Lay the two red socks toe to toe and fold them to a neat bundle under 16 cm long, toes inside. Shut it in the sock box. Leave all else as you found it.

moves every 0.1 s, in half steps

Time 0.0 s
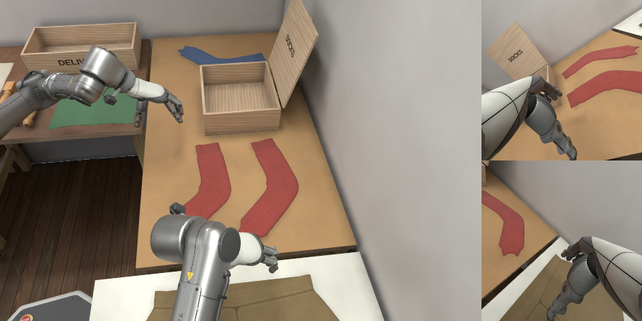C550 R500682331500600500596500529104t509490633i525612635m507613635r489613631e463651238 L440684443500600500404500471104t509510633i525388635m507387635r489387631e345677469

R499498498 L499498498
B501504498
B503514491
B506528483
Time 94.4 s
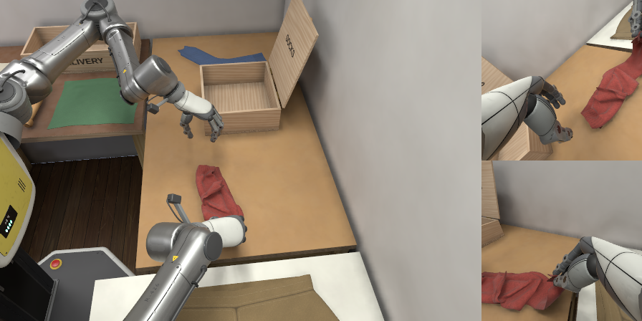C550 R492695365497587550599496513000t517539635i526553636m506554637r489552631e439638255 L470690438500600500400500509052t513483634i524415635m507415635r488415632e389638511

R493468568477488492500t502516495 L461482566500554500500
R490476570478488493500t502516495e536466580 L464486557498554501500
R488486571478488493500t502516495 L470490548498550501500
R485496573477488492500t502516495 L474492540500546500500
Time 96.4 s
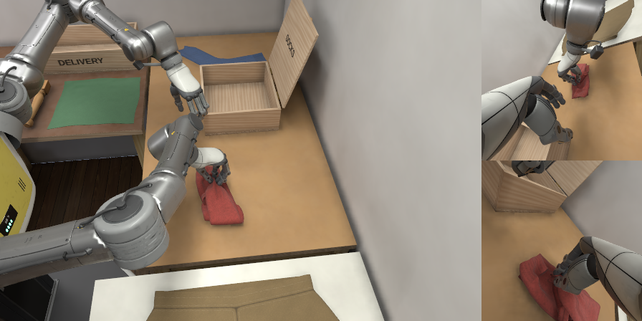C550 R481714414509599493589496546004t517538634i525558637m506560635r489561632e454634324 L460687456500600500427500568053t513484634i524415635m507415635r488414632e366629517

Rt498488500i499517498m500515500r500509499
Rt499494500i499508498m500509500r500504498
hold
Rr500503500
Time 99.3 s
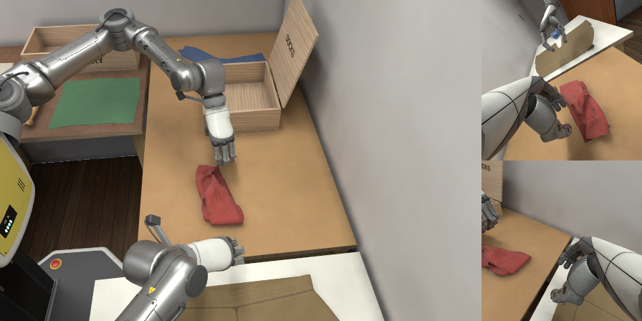C550 R485692340495593537598497521053t513516634i525585635m506585635r489586631e425629241 L484698422500600500468500595036t514475634i524423635m507423635r488423632e408642500

R501502456518510509500 L504504492
R500502468517508507500 L501500497500504500500
R499500484511506505500
hold
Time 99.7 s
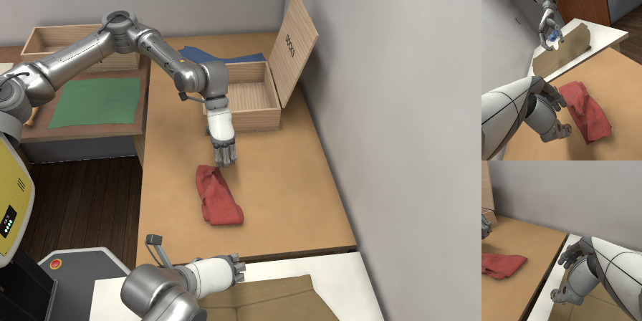C550 R486692335493588546599500515053t513516634i525585635m506585635r489586631e419632235 L485698421500600500472500596036t514476634i524423635m507423635r488423632e410643499

hold
hold
hold
R497500502
R496500505 L497498502
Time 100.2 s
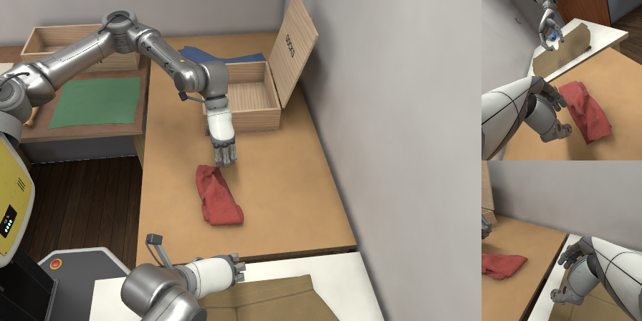C550 R486692335493588546599500515053t513516634i525585635m506585635r489586631e419632235 L485698421500600500471500596036t514476634i524423635m507423635r488423632e410643499

hold
hold
hold
L488510504499498498500t500503500i500497500m500497500r500497500
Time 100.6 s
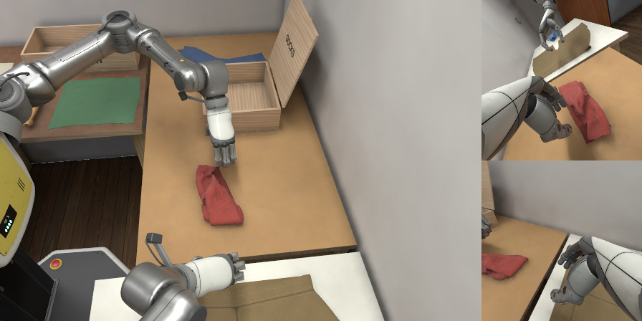C550 R485692336493588546599500515053t513516634i525585635m506585635r489586631e419632235 L484698422500600500471500596036t514476634i524423635m507423635r488423632e410643499

L476520507t499505500i500495500m500495500r500495500
L466528511497498499500
L465530512497496499500
L465536512
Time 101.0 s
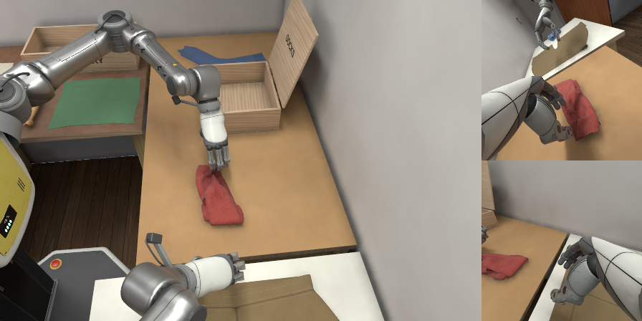C550 R485692336493588546599500515053t513516634i525585635m506585635r489586631e419632235 L479704424501600499469501595046t514480634i524418635m507419635r488418632e405645503

L471538510497498499500
L477544506497498499500e488512508
L486546505e493514505
L492546503500498500500
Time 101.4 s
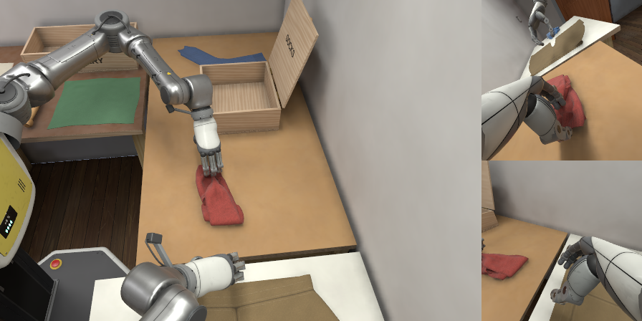C550 R485692336493588546599500515053t513516634i525585635m506585635r489586631e419633235 L474713425501600497468503595046t514480634i524418635m507418635r488418632e401648506

L496542501497496499500
L497532499
L497522499499498498500t500498500i500501500m500501500r500503500
L501510497t501495500i500504500m500505500r500506500
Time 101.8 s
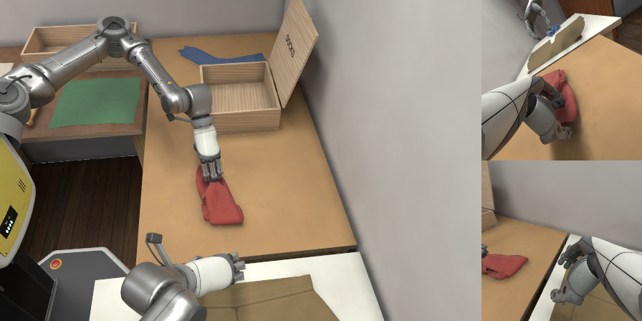C550 R485692336493588546599500515053t513516634i525585635m506585635r489586631e419633235 L474720425502600496466504594046t514480634i524418635m507419635r488419632e401652506

L499502496
L501502494t501496500i500504500m500504500r500506500
Lt501497500i500504500m500504500r500506500
L501502497t500497500i500504500m500504500r500506500
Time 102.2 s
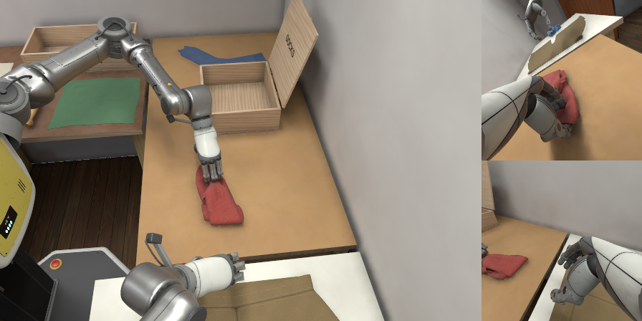C550 R485692336493588546599500515053t513516634i525585635m506585635r489586631e419633235 L474720424502600496466505594036t514475634i525423635m507424635r488427632e401652506

L501502494t500497500i500504500m500504500r500506499
L501504494t501497500i500504500m500504500r500506500
L499502496t501497500i500504500m500504500r500506500
L499502496t501496500i500504500m500503501r500505500
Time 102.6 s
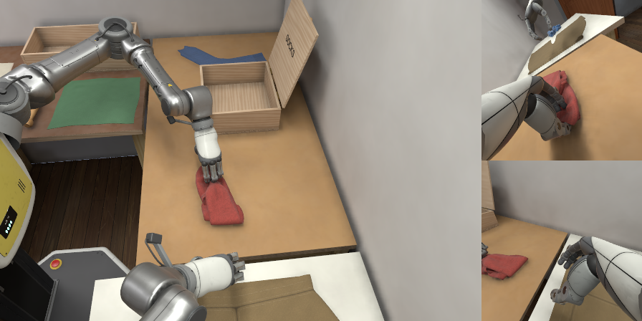C550 R485692336493588546599500515053t513516634i525585635m506585635r489586631e419633235 L475720423502600496466505594027t515472634i525428635m507429635r488434632e402653505

L499504496i500504500m500503500r500506500
L499502496t501496500i500504500m500504500r500506500
L499502496t501496500i500504500r500506500
L501504494t501496500i500504500m500503501r500506500
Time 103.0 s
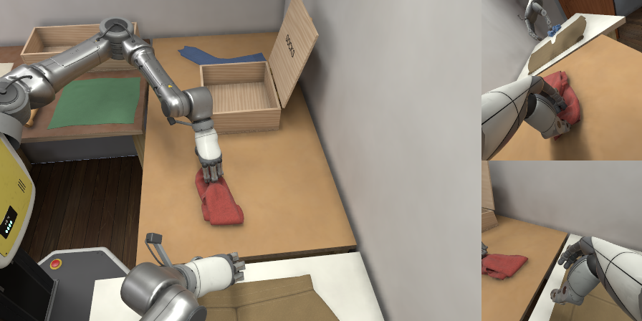C550 R485692336493588546599500515053t513516634i525585635m506585635r489586631e419633235 L475720422502600496466505594018t516468634i525433635m507434634r488442632e403653504

L501504494t501496500i500504500m500503501r500506500
L499502496t501496500m500503501r500505500
L499504496t501496501i500503501m500504501
L499504496t501496500i500503500m500504500
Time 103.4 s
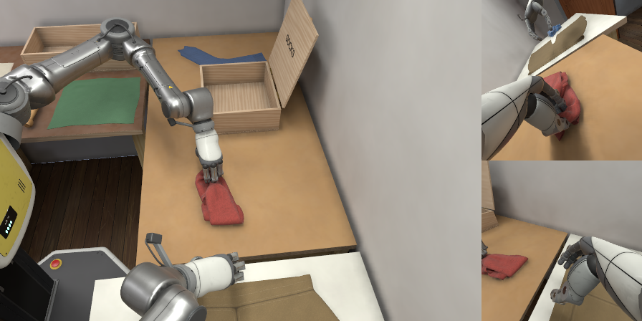C550 R485692336493588546599500515053t513516634i525585635m506585635r489586631e419633235 L476720420502600496466505594010t516464634i525438635m507439635r488448632e404653504

L499504496t501494500i500504501m500504501
Lt501493499i500504500m500504500
L499504498t501493499i500504500m500504500
Lt501497499i500506500m500505500
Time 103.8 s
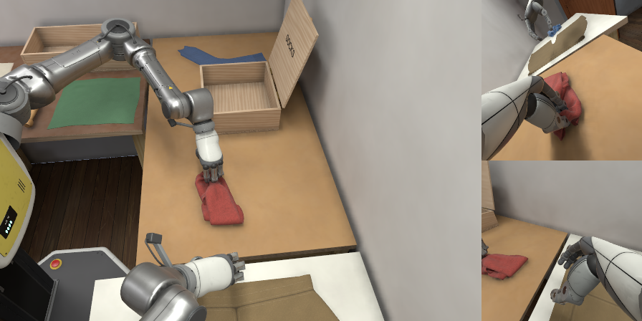C550 R485692336493588546599500515053t513516634i525585635m506585635r489586631e419633235 L476720420502600496466505594004t516462635i525442636m507443635r488448632e404653503

Lm500505500
Li500506499m500501500
L497502502t501489498i499503499m499502499
L497490502501500502500t502483496i498505498m499503498
